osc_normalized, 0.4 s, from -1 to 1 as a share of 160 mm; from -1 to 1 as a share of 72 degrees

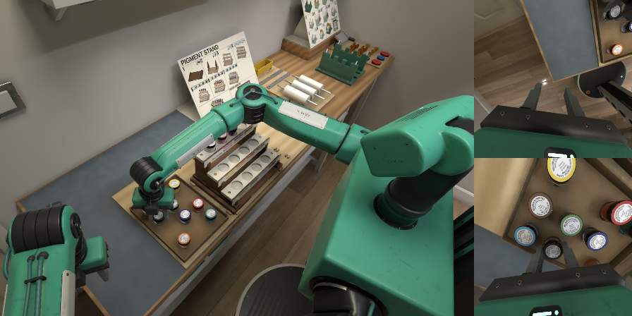R 596 102 47, 0 0 -100, -86 -50 0, 37. L 537 358 218, 0 0 -100, -66 -75 0, 48. Camera 217 407 832, 27 -62 -74, -87 -48 8

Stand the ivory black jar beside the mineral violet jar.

[0.000, -0.008, 0.081, 0.000, 0.000, 0.000, 0.51, 0.000, 0.000, 0.000, 0.000, 0.000, 0.000, 0.13]
